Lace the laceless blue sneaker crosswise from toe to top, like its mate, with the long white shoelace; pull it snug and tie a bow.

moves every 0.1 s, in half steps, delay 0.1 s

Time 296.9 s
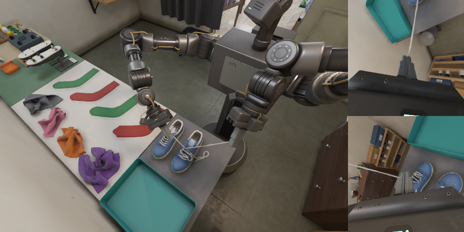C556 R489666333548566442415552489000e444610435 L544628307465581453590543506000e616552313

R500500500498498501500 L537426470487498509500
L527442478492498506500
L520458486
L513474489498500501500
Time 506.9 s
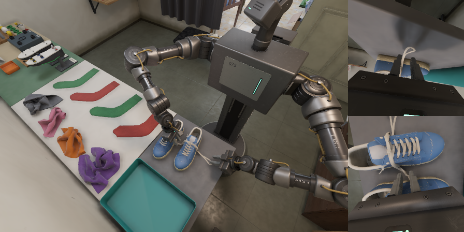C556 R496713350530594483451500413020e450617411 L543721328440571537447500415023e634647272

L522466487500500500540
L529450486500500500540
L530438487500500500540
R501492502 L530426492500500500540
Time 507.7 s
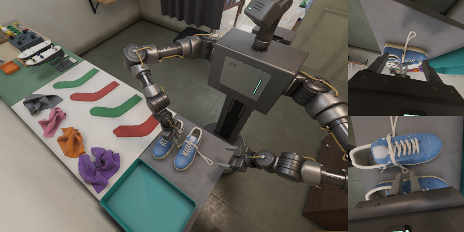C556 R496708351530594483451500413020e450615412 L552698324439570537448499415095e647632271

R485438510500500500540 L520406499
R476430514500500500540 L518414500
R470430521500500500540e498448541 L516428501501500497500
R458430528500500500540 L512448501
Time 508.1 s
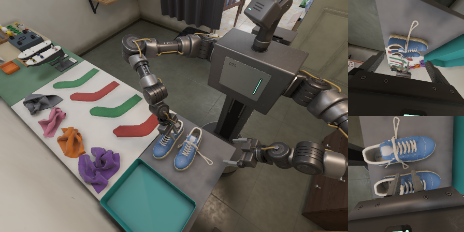C556 R492696353530594483450500413035e449608417 L556680324439570537447499415110e653620273

R452430533500500500540 L507466501
R446428536502500499540 L503482501
R445426537502500499539
R445426537
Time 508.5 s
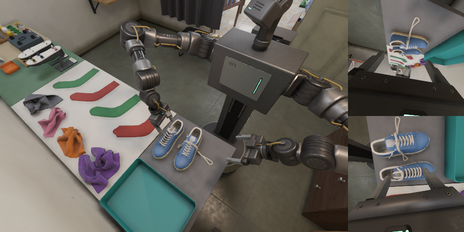C556 R482682360530594483450500413093e448599429 L558674324440571537447500415110e656615274

R445428538
R451434536
R457444530
R468458521
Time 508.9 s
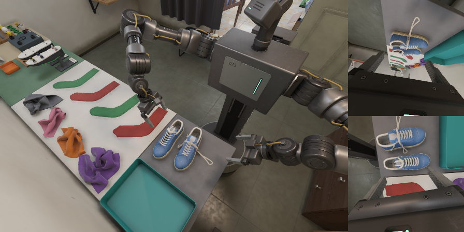C556 R472669367530594483450500413110e449592440 L558674324440571537447500415110e656615274

R478472513
R490486507
hold
R500500500
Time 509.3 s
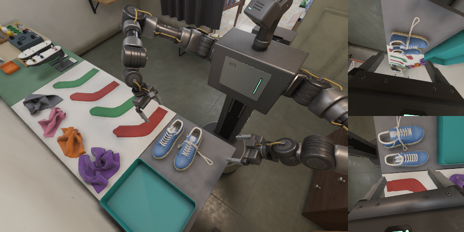C556 R468664369530594483451500413110e450589444 L557674324440571537447500415110e656615274

hold
hold
hold
hold
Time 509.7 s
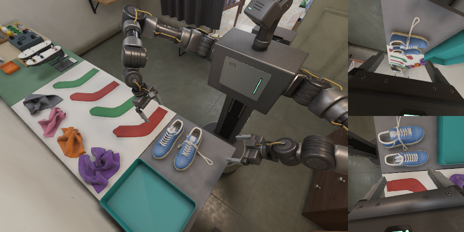C556 R468664369530594483451500413110e450589444 L557674324440571537447500415110e656615274

hold
hold
hold
hold
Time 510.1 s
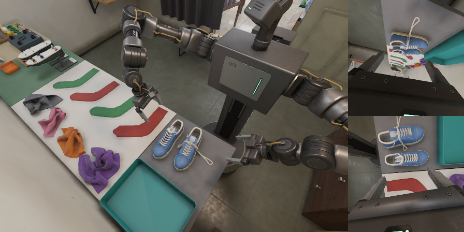C556 R468664369530594483451500413110e450589444 L557674324440571537447500415110e656615274

done
